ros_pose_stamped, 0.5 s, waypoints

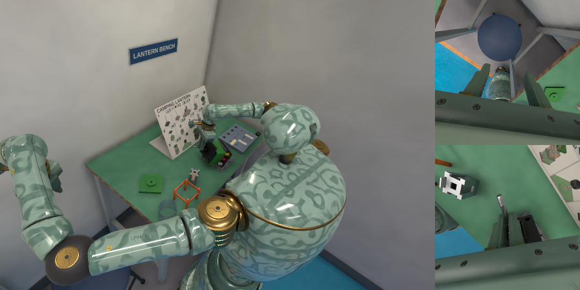R 505 -92 126, -6 17 -98, 98 -20 -9, 6. L 457 547 254, 0 0 -100, 67 -74 0, 58. Base. Camera -75 497 923, 47 -57 -67, -63 -75 20
right_pose: {position: {x: 0.5051, y: -0.0923, z: 0.1256}, orientation: {x: -0.774, y: -0.626, z: -0.031, w: 0.083}}
right_gripper: {position: 0.0064}
left_pose: {position: {x: 0.4573, y: 0.5475, z: 0.2539}, orientation: {x: 0.933, y: 0.360, z: 0.001, w: 0.001}}
left_gripper: {position: 0.0584}
base: {forward: 0.0000, left: 0.0000, turn_left: 0.000}

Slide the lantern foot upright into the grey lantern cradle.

right_pose: {position: {x: 0.4933, y: -0.1597, z: 0.1645}, orientation: {x: -0.743, y: -0.587, z: -0.216, w: 0.239}}
right_gripper: {position: 0.0002}
left_pose: {position: {x: 0.4570, y: 0.5474, z: 0.2541}, orientation: {x: 0.933, y: 0.360, z: 0.001, w: 0.000}}
